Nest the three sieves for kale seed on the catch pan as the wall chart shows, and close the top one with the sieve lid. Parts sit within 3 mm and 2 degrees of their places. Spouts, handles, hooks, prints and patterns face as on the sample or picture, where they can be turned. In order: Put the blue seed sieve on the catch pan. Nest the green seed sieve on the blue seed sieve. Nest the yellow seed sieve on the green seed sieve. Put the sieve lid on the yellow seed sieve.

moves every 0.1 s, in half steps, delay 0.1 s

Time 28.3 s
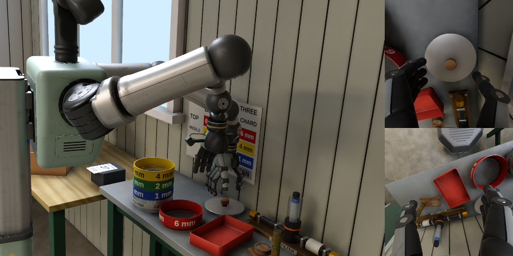C515 R524620563500600500458500591126t500425645i523574647m500574647r477574647e521523493 L541660632499600500591500541092t500556645i523448647m500447647r477448647e473557646

L499512501t500499500i500499500r500499500
hold
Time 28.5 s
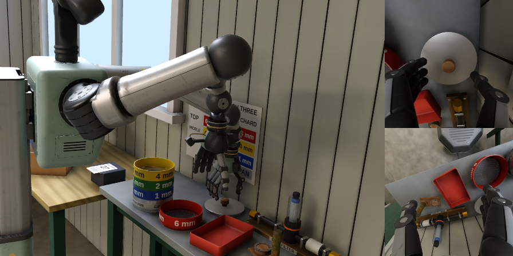C515 R524620562500600500458500591126t500425645i523574647m500574647r477574647e521523493 L542663632500600500590500543087t500554645i523449647m500449647r477449647e474560644

Lm500499500
hold
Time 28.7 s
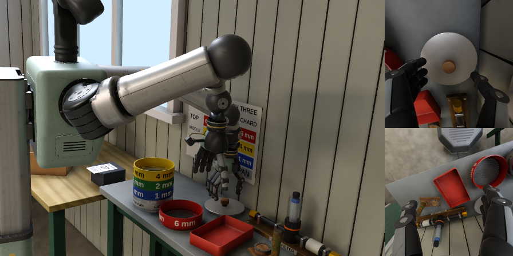C515 R523620563500600500458500591126t500425645i523574647m500574647r477574647e521523493 L542663632500600500590500543088t500554645i523448647m500449647r477448647e474561644

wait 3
L496498502
hold
hold
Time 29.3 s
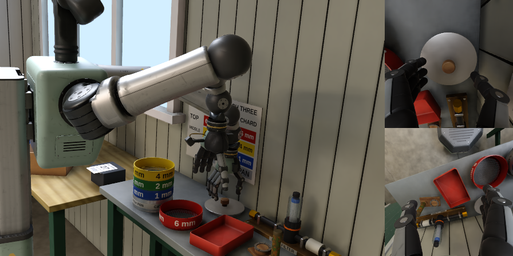C515 R523620563500600500458500591126t500425645i523574647m500574647r477574647e521523493 L542663632500600500590500543088t500554645i523448647m500448647r477448647e474561644

L497502500t500498500i500501500m500501500r500502500
L497508500t500495500i500505500m500505500r500505500
L497510500t500491500i500508500m500508500r500508500
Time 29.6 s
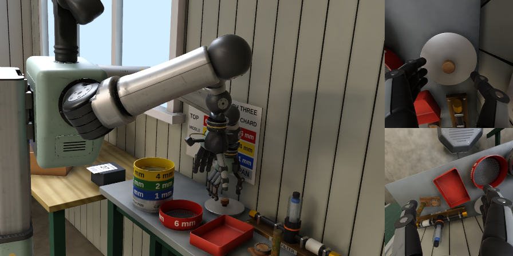C515 R523620563500600500458500591126t500425645i523574647m500574647r477574647e521523493 L542663632500600500590500543088t500554645i523448647m500448647r477448647e474561644

L497510500t500489500i500511500m500511500r500511500
L496510499t500491500i500512500m500512500r500512500
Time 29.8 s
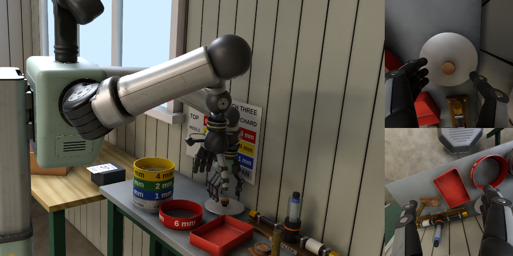C515 R524620563500600500458500591126t500425645i523574647m500574647r477574647e521523493 L542664632500600501590500543081t500550645i523451647m500452647r477452646e474562643

L496510499t500493500i500512500m500512500r500512500
L497510500t500495500i500512500m500512500r500512500
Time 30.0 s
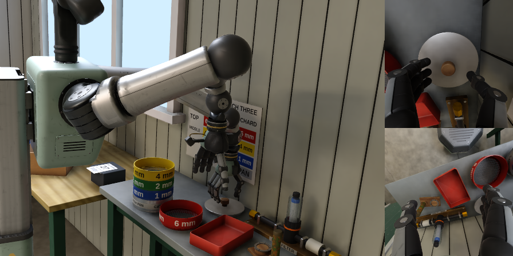C515 R524620563500600500458500591126t500425645i523574647m500574647r477574647e521523493 L542665632500600500590500543068t500545645i523458647m500459647r477458647e474563643

L496510502t500494500i500512500m500512500r500512500
L496508502t500492500i500512500m500512500r500512500
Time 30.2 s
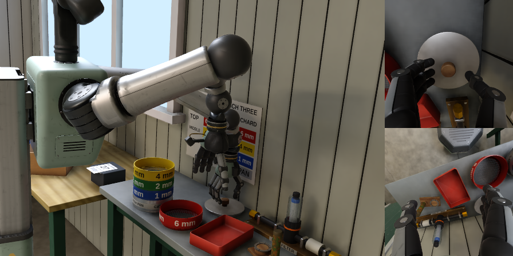C515 R523620563500600500458500591126t500425645i523574647m500574647r477574647e521523493 L542667632500600500590500543059t500542645i523465647m500465647r477465647e474564643

L496508502t500490500i500512500m500512500r500512500
L497510500t500488500i500512500m500512500r500512500
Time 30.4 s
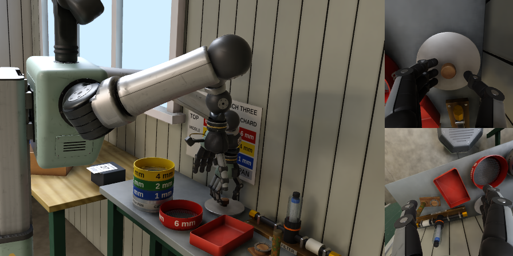C515 R524620563500600500458500591126t500425645i523574647m500574647r477574647e521523493 L542668632500600501590500543049t500538645i523472647m500472647r477472647e474564642

L497510500t500488500i500512500m500511500r500511500
Lt500488500i500505500m500498500r500505500
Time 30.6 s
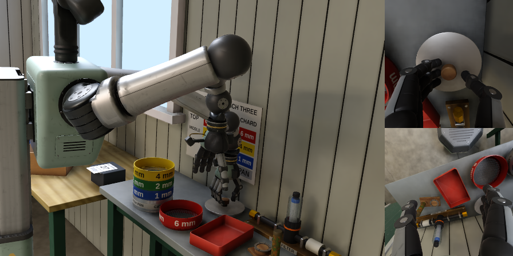C515 R523620563500600500458500591126t500425645i523574647m500574647r477574647e521523493 L542669632500600501590500543036t500533645i523479647m500479647r477479647e475565642

L497500500499500499500t500491500i500505500r500505500
Lt500497498i500501499m500505498r500501499
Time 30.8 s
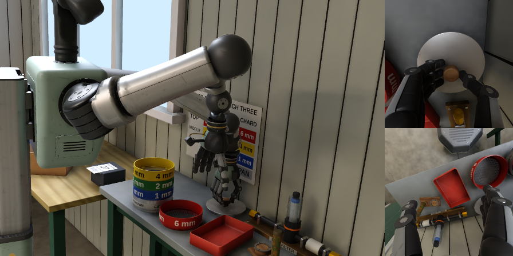C515 R523620563500600500458500591126t500425645i523574647m500574647r477574647e521523493 L542670632500600500590500543028t500528645i523484647m500483647r477483647e475566642

Lt500495497i500503498m500512497r500503498
Lt500493497i500504498m500515496r500504498
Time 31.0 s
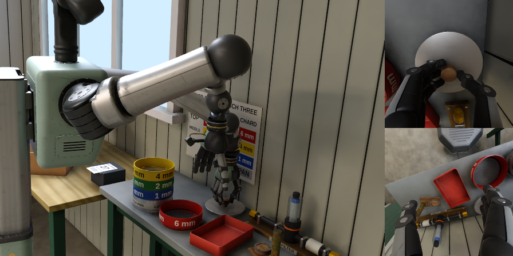C515 R524620563500600500458500591126t500425645i523574647m500574647r477574647e521523493 L542670632500600500590500543028t500524645i523486647m500478647r477486647e474566642

Lt500491497m500512497
L497496500t500489497i500504499m500512497r500504499
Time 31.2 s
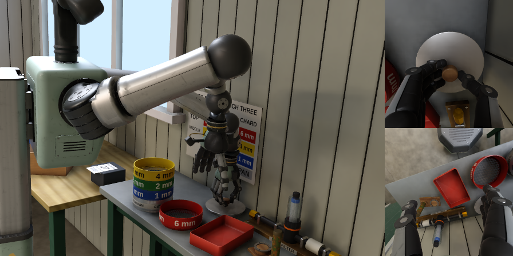C515 R523620563500600500458500591126t500425645i523574647m500574647r477574647e521523493 L542670632500600500590500543027t500525644i523487645m500481647r477487645e474566642

L496488502
L494478500
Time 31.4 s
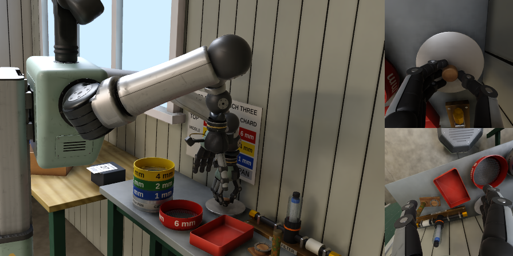C515 R524620563500600500458500591126t500425645i523574647m500574647r477574647e521523493 L542670632500600500590500543026t500525644i523489645m500481647r477489645e474566642

L492460500i500502500m500514496
L483442500
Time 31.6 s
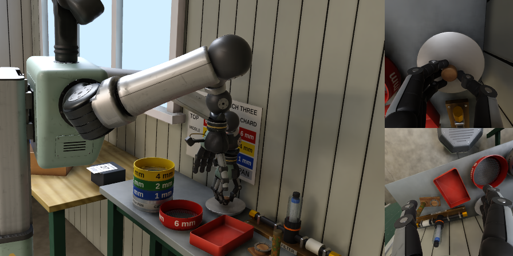C515 R524620563500600500458500591126t500425645i523574647m500574647r477574647e521523493 L542668632500600500590500543026t500524644i523491644m500480648r477491644e474564643

L468426502m500516495r500501500
L453416503e473434546
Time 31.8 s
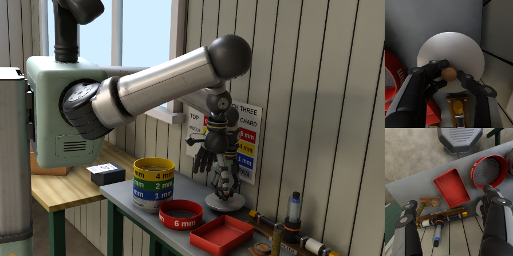C515 R524620563500600500458500591126t500425645i523574647m500574647r477574647e521523493 L541662632500600500590500543026t500524644i523491645m500480648r477491644e473560646

L445414503
L441416502
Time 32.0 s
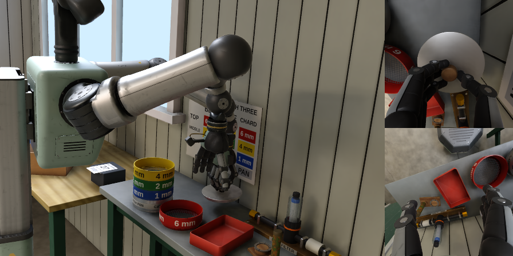C515 R524620563500600500458500591126t500425645i523574647m500574647r477574647e521523493 L537653633501600500590499543026t500524644i523492645m500480648r477491644e469552652

L439418503
L439418503
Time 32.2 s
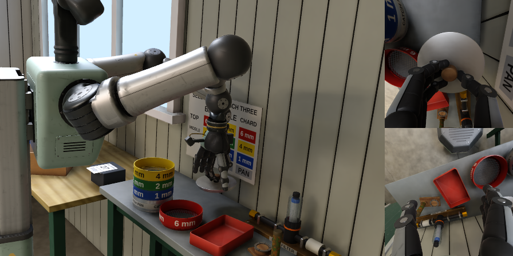C515 R523620563500600500458500591126t500425645i523574647m500574647r477574647e521523493 L530644633501600500590499543026t500524644i523492645m500480648r477492644e465546659

L439418503e457436528
L435424502e454432523
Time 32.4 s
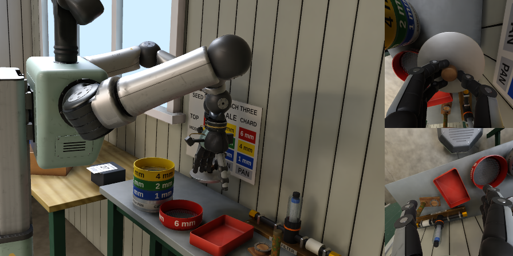C515 R523620563500600500458500591126t500425645i523574647m500574647r477574647e521523493 L524635633501600500590499543026t500524644i523492645m500480648r477492644e459540664

L422442501e447442527
L410464503e443456531
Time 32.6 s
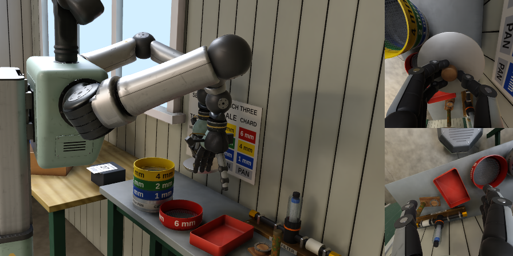C515 R524620563500600500458500591126t500425645i523574647m500574647r477574647e521523493 L517627634501600500590499543026t500524644i523492645m500480648r477492644e454532667

L404478503e440474540
L401488503e440490543
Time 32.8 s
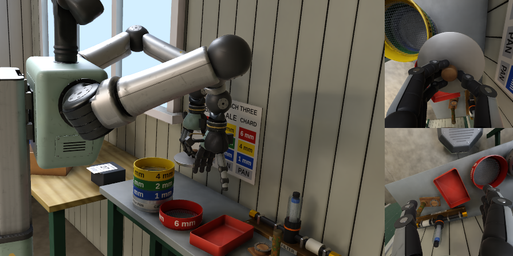C515 R523620563500600500458500591126t500425645i523574647m500574647r477574647e521523493 L507623634501600500590499543026t500524644i523492645m500480648r477492644e447527671

L405494504e445498538
L414496504e447500533
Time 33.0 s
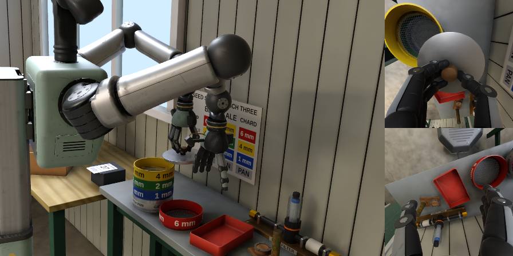C515 R523620563500600500458500591126t500425645i523574647m500574647r477574647e521523493 L497622634501600500590499543026t500524644i523492645m500480648r477492644e440525676

L434502500
L456508500
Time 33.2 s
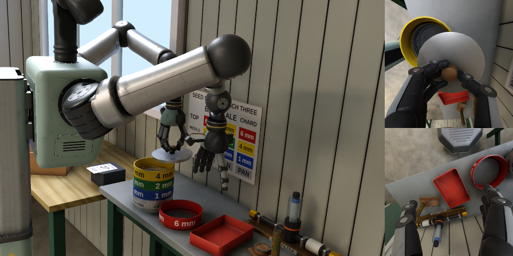C515 R523620563500600500458500591126t500425645i523574647m500574647r477574647e521523493 L489621635501600500590499543026t500524644i523492645m500480648r477492644e433525680

L482506499
hold
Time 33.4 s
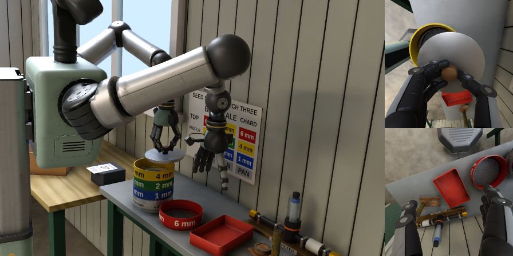C515 R523620563500600500458500591126t500425645i523574647m500574647r477574647e521523493 L482622635501600500590499543026t500524644i523492645m500480648r477492644e430526682

L499498499m500517494r500501500
hold
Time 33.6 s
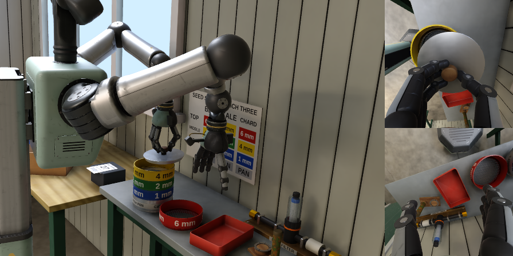C515 R523620563500600500458500591126t500425645i523574647m500574647r477574647e521523493 L482623635501600500590499543026t500524644i523492645m500480648r477492644e430526682

L494498497499500501500
L482498499500500503500
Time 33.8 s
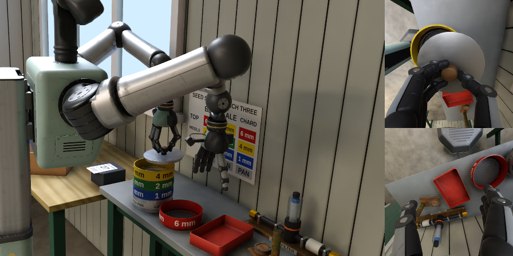C515 R524620563500600500458500591126t500425645i523574647m500574647r477574647e521523493 L482623635500600500590500543026t500524644i523492645m500480648r477492644e430526682

L469502498499500504500
L462514497499500507500
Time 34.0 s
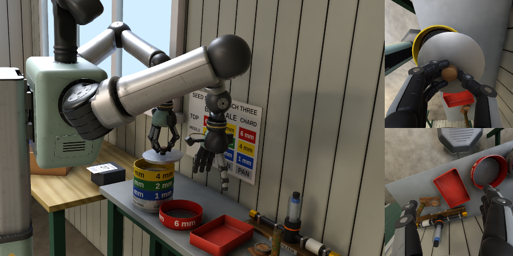C515 R523620563500600500458500591126t500425645i523574647m500574647r477574647e521523493 L480623635499600500590501543026t500524644i523492645m500480648r477492644e429526682

L463526498497500509500
L477526498
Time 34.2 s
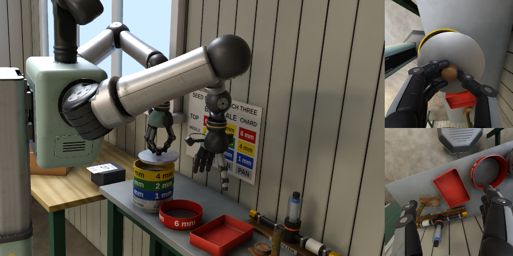C515 R523620563500600500458500591126t500425645i523574647m500574647r477574647e521523493 L476624635497600499590503543026t500524644i523492645m500480648r477493644e428527683

L493520499500500503500
L497516500
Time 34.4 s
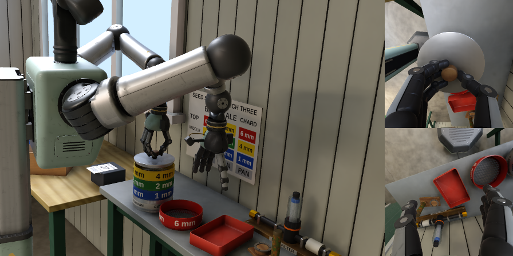C515 R523620563500600500458500591126t500425645i523574647m500574647r477574647e521523493 L473628635495600498590506542026t500524644i523492645m500480648r477493644e428529684

L499514499
L499512499
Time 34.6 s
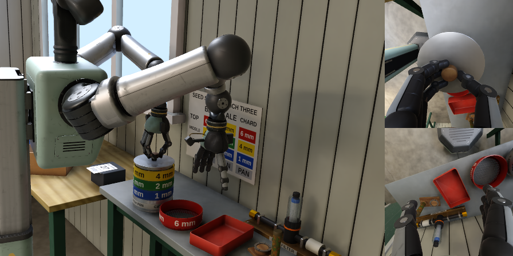C515 R523620563500600500458500591126t500425645i523574647m500574647r477574647e521523493 L473630635494600498590506542026t500524644i523492645m500480648r477493644e430530684

L499510499t500493499m500513496
Lt500498500m500505499
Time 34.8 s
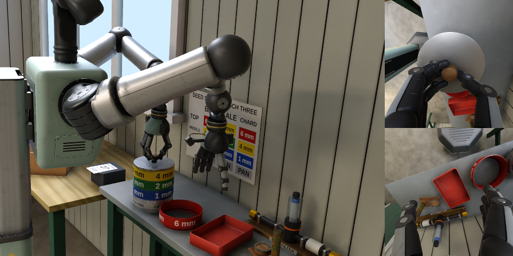C515 R523620563500600500458500591126t500425645i523574647m500574647r477574647e521523493 L473631635494600498590506543026t500524644i523492645m500481648r477493644e430531684

Lt500500499i500499500m500499500
Lt500500499r500499500
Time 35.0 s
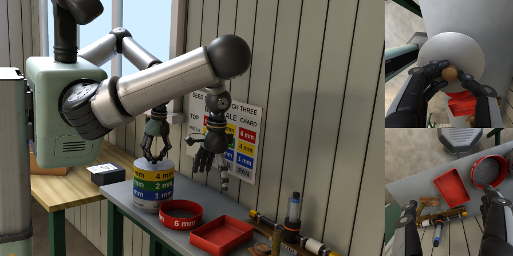C515 R523620563500600500458500591126t500425645i523574647m500574647r477574647e521523493 L473632635494600498590506543026t500524645i523492645m500481648r477493644e430532684

Lt500501499i500498500r500498500
Lt500501500i500498500m500499499
Lt500503500i500496500m500497499r500496500
Lt500507500i500490501m500492499r500490501
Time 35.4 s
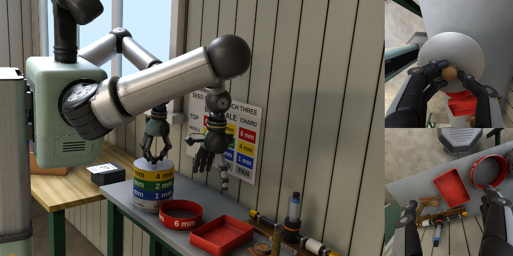C515 R523620563500600500458500591126t500425645i523574647m500574647r477574647e521523493 L473632635494600498590506542030t500526644i523490645m500478648r477491644e430532684

Lt500510500i500483501m500491499r500482502
Lt500509500i500482501m500492499r500481502
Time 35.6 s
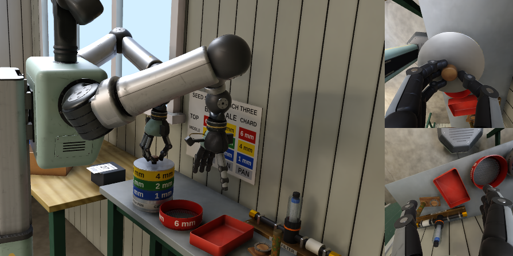C515 R523620563500600500458500591126t500425645i523574647m500574647r477574647e521523493 L473632635494600498590506543034t500528644i523487645m500476647r477488644e430531684

Li500487501
Lt500502501m500498500
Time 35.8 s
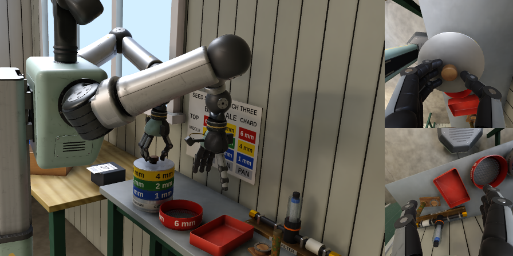C515 R523620563500600500458500591126t500425645i523574647m500574647r477574647e521523493 L473632635494600498590506543046t500533644i523476646m500470647r477477646e430531684

Lr500496500
Lt500498500
